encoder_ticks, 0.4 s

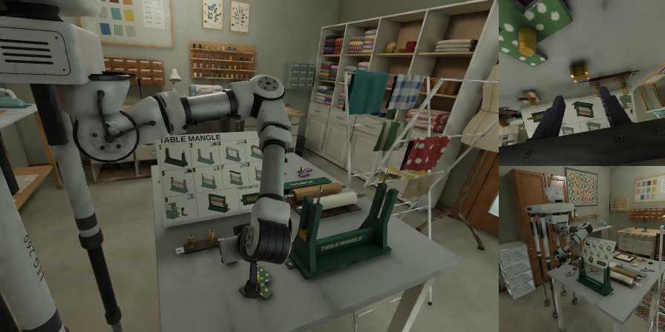R joints -12 103 122 128 80 99 -24, 490 -78 70, -3 73 -69, -100 -5 -1, 52. Torso joints 684. Base. Camera 341 -529 500, 34 86 -39, 94 -34 6
1914,3216,3441,3503,2958,3179,1773,52,684,0,0,2048

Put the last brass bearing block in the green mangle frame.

1913,3179,3496,3492,3012,3151,1763,52,684,0,0,2048
